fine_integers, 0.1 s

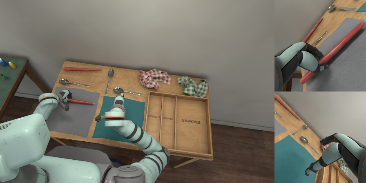R 399 -138 163, 18 0 -98, 98 0 18, 81, tips 13 -10 103, 18 89 104, 3 90 105. L 448 180 27, 0 0 -100, -100 2 0, 14, tips 14 -26 104, 18 -52 105, 4 -53 104. Base. Camera 56 -245 985, 47 3 -88, 13 -99 3
39915,-13791,16321,21333,21262,1897,8060,1263,-1036,10329,1781,8899,10427,340,8963,10528,44776,18031,2706,21995,-22406,-17,1430,1365,-2582,10392,1793,-5240,10490,362,-5303,10435,0,0,0

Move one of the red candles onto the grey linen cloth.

39879,-13793,16322,21343,21272,1888,8060,1258,-1031,10331,1784,8895,10429,337,8960,10529,44304,17999,1827,21982,-22398,-22,22,1405,-3746,10021,1752,-4534,10263,372,-4997,10367,2,0,0
